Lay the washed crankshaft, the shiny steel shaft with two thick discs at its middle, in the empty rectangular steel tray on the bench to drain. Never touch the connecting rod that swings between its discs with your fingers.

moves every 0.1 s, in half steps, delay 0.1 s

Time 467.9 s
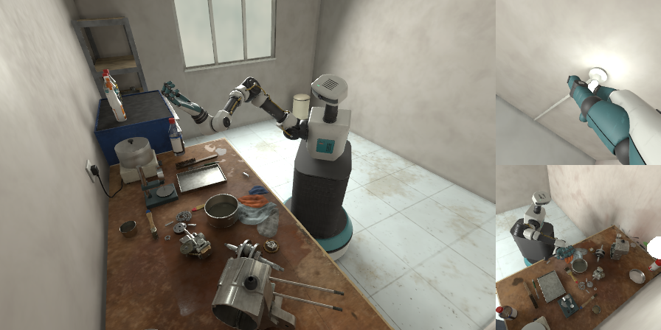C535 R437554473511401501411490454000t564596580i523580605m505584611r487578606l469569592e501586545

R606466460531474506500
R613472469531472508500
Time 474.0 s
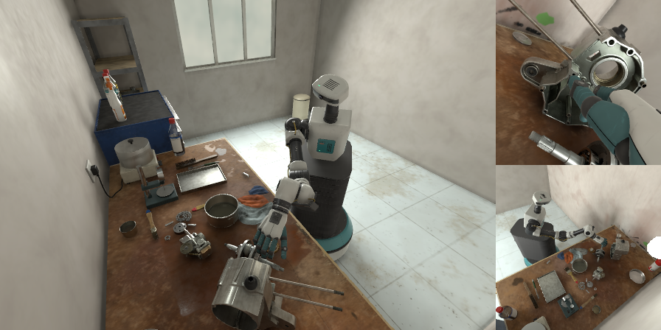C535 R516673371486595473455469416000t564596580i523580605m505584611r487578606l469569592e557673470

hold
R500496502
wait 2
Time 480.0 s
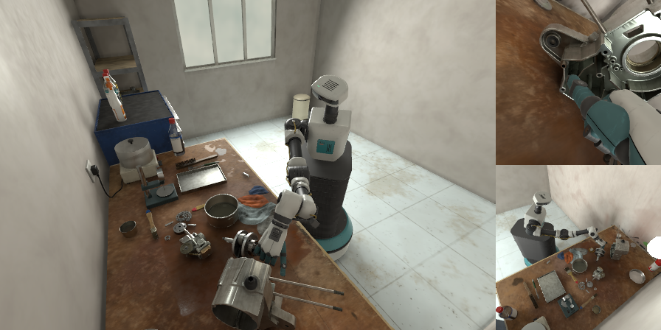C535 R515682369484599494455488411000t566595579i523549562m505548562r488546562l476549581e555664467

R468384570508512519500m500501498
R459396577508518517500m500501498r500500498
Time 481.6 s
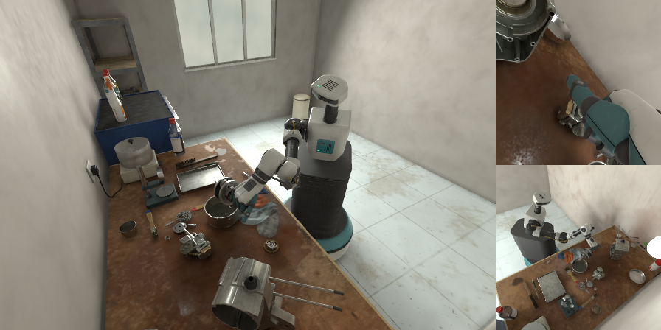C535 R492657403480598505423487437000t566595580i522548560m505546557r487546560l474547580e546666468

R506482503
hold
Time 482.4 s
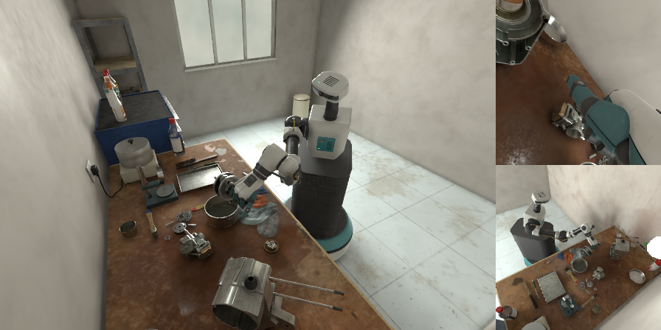C535 R492651403479598506424487437000t565595580i522548559m505546557r487546559l475546580e546661469

R506438503e500428514
R504450503r500501498l497499493e500434516
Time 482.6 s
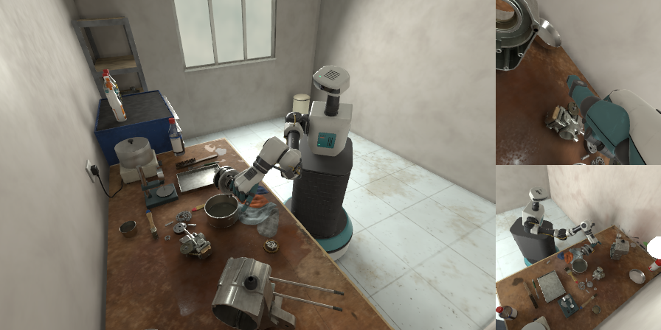C535 R492645403478597505423486437000t565595580i523548559m505546556r487546559l475546580e546654470

R504446503i500501498e498432516
R504446503e500432516
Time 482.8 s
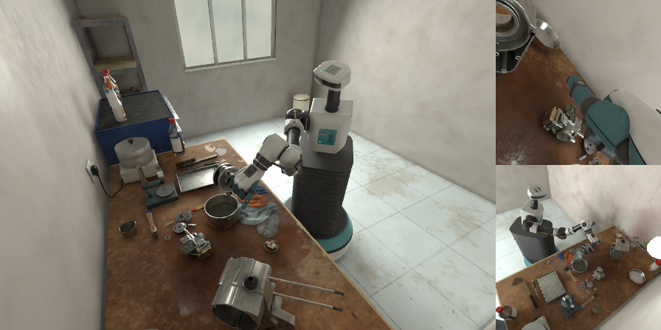C535 R492642403478597505423486437000t566595580i523548559m505546556r488546559l475546580e547650471

R506444503e500432514
R506450503e498434514
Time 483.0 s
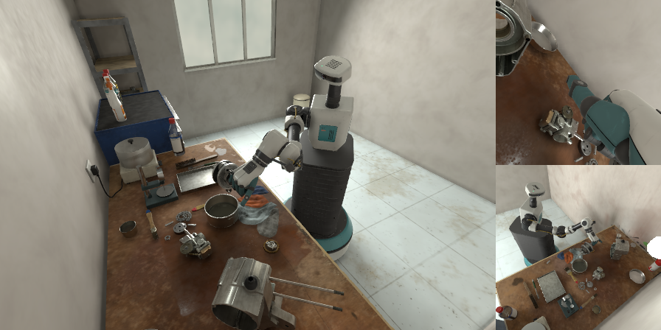C535 R492638403478597505423486437000t566595580i523548559m505546556r488546559l475545579e547645473

R506452503i500501498e498436514
R504450503e498434514
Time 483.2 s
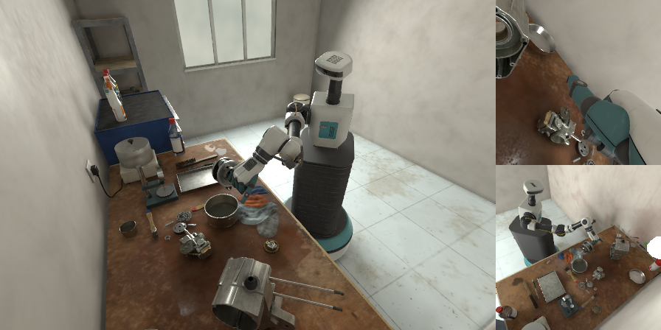C535 R492635403478597505423486437000t566595580i523548559m505546556r488546559l475545579e547640474

R506452503e498434512
R506454503513500510500e498434512
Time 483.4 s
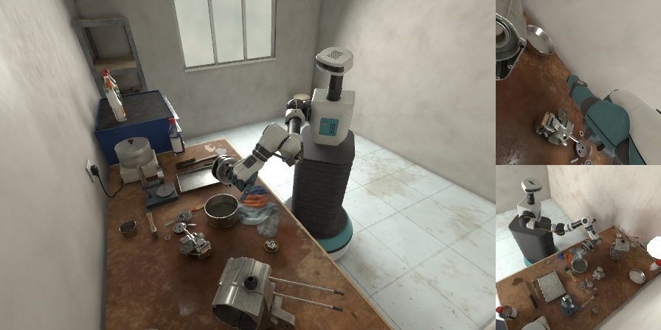C535 R492633403478598505423486437000t566595580i523548559m505546556r488546559l475545579e547636475

R506464503513500508500e498440512
R504476503e498452512
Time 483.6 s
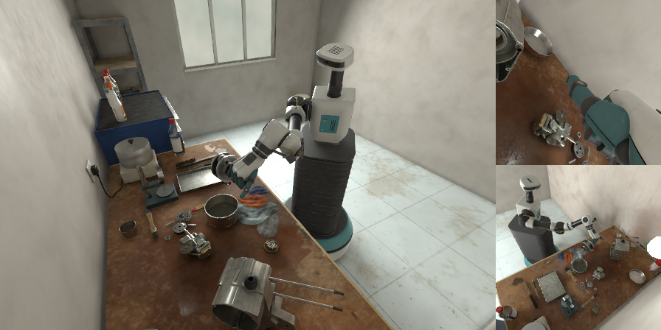C535 R492630403478597506423487437000t566595580i523548559m505546556r488546559l475545579e547632476

R504484503e497478510
Re497488506
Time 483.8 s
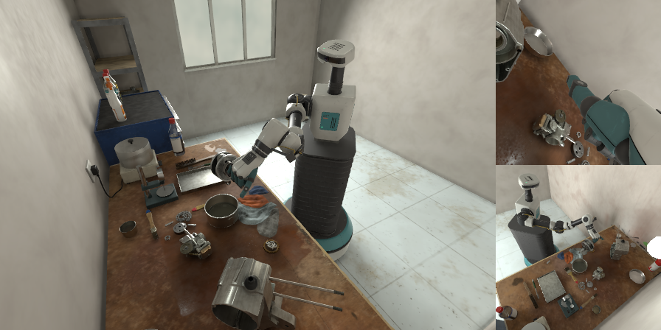C535 R491630403479598506423487437000t566595580i523548559m505546556r488546559l475545579e547628477

Ri500501498
hold
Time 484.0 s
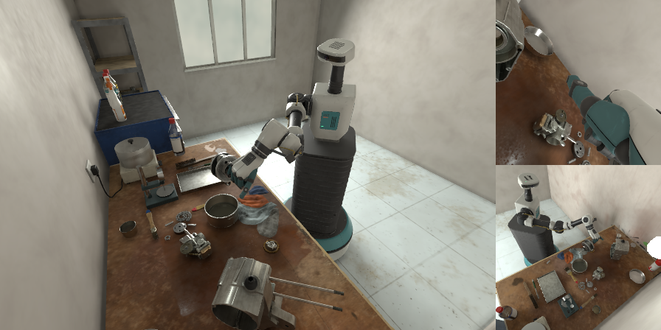C535 R491630403479598506423488437000t566595580i523548559m505546556r488546559l475545579e547628477

hold
R504480513
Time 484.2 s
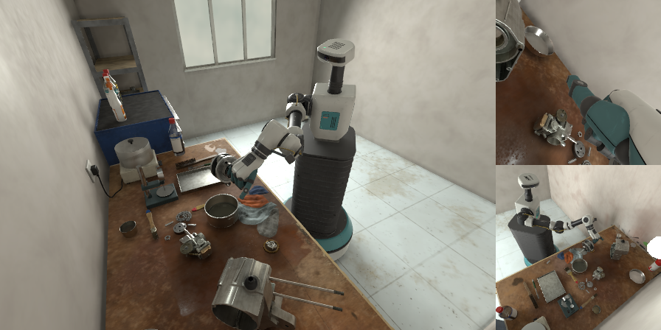C535 R491631402479598506423488437000t566595580i523547558m505546556r488546559l475545579e547628477

R499486524
R486496541511504510500
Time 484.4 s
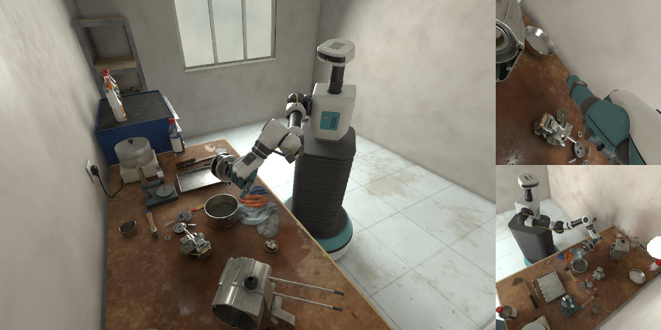C535 R491631403479598506423488437000t566595580i523547558m505546556r488546559l475545579e548629477

R474504555509510509500
R458512571507520509500
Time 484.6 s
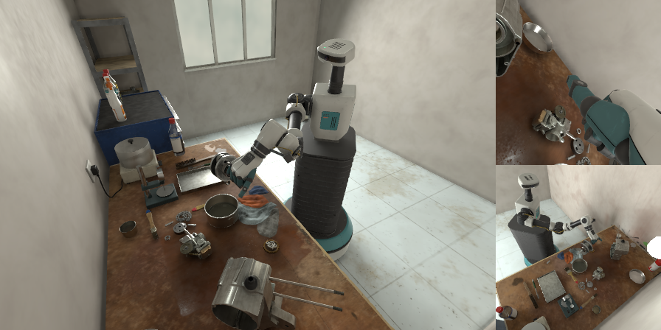C535 R490632407479598506423488438000t566595580i523547558m505546556r488546559l475545579e547632478

R447518582505530507500
R438518585505538505500
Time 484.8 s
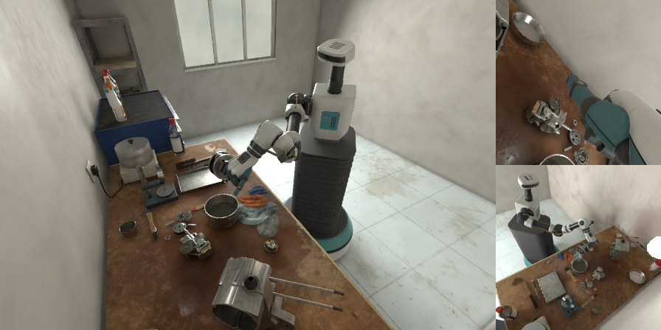C535 R485635413480598506419487443000t566595580i523547558m505546556r488546559l475545579e545637480

R434518582506542503500
R433516578508544503500
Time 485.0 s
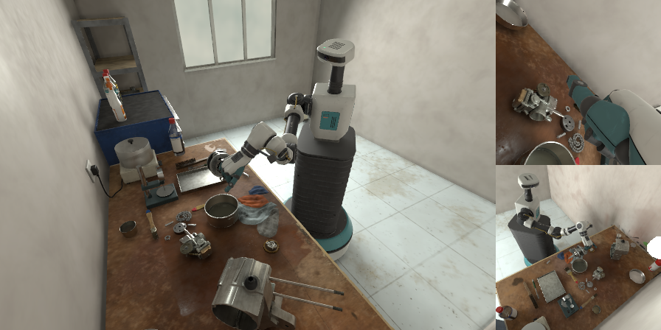C535 R479639421482598507412487454000t566595580i523547558m505546556r488546559l475545579e541642483

R433518576512544504500
R436518574514544502500
